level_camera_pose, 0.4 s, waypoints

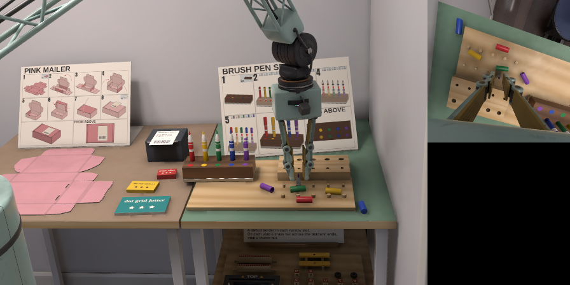R 173 677 1411, 0 100 0, -100 0 -1, 24. Base. Camera 1519, -3 38 93, 100 9 0
R543669603500600500400500499024 B500500500

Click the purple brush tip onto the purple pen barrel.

R543672603500600501400500499024
